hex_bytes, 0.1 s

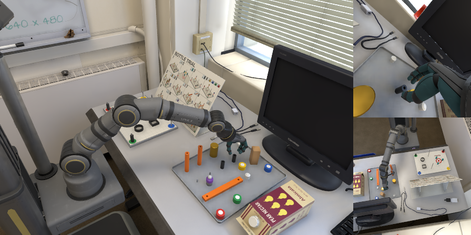R 234 744 765, 0 100 0, 97 0 25, 28, tips 12 19 104, 20 59 105, 6 60 105. Base. Camera 1541, -1 60 80, 100 1 0

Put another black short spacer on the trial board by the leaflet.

8027FF85C800800800A6D800800800800800800800800800800800800
